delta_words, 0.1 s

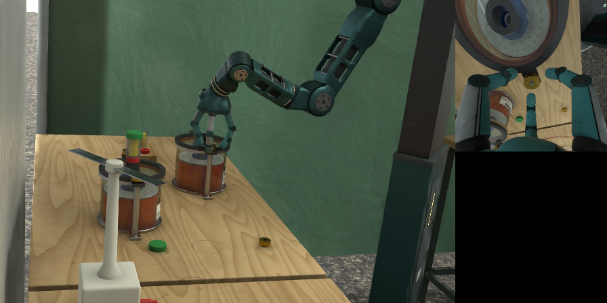R 0 497 1752, 0 100 0, 82 0 -58, 56, tips 0 -36 152, 32 18 152, -31 18 152. Base. Camera 660, 3 28 96, 100 -9 0

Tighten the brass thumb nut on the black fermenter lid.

R down 1 ccw 10 close 4t500503500i498498500m502499500 B500500500
